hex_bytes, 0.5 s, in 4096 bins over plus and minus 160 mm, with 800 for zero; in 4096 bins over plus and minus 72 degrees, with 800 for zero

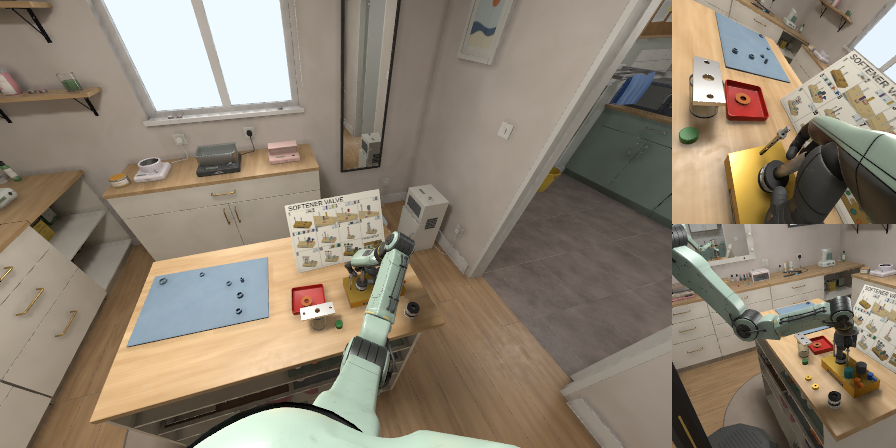R 95 776 546, 8 100 -5, -81 9 58, 29, tips 21 23 130, 22 88 131, 8 54 76, -13 51 68. Camera 860, -1 67 75, 100 1 0

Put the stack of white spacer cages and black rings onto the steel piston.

7FE7A041079D80C7FFB4C8007F48137F981181A8007F38778017E386B
